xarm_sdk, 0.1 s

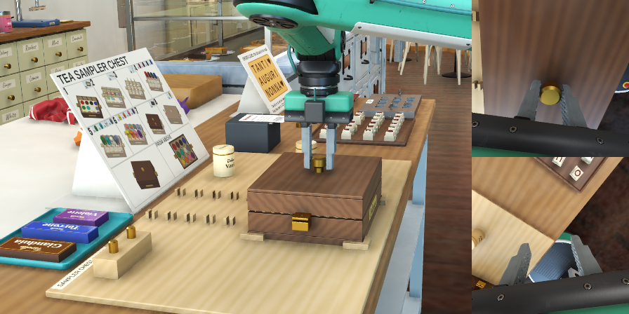R 425 -486 230, 0 0 -100, -71 -71 0, 55. L 481 4 114, 0 0 -100, -100 -1 0, 28. Base. Camera 231 1196 451, 31 -92 -26, -95 -31 -3
right.set_servo_cartesian([425.5, -486.3, 230.4, -179.7, 0.0, -44.8])
right.set_gripper_position(427)
left.set_servo_cartesian([481.3, 4.0, 113.7, -179.9, 0.2, -89.5])
left.set_gripper_position(213)
base.move(0.0, 0.0, 0.0)

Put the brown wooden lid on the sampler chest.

right.set_servo_cartesian([425.2, -486.6, 230.2, -179.7, 0.1, -44.8])
left.set_servo_cartesian([481.7, 4.3, 111.6, -179.9, 0.3, -89.6])
left.set_gripper_position(140)
base.move(-0.2, 0.0, 0.0)
